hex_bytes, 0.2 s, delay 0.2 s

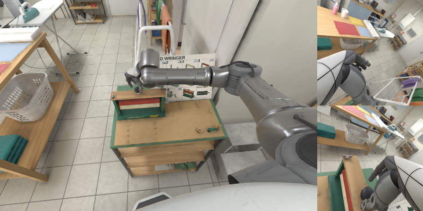R -126 533 538, 0 100 0, -77 0 64, 36, tips 12 11 134, 17 79 135, 7 47 80, -11 43 71. L -385 111 365, 48 39 78, 86 -37 -34, 104, tips 9 10 133, 25 -112 135, 6 -113 135, -11 -113 131. Base. Head -17 52. Camera 755, 0 79 62, 100 0 0

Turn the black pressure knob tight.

7577B37FC800800800C267FF7E17FF80180D7FE8008008008008008008008027FF800800800000800800800800800800800800800800800800803806807800800
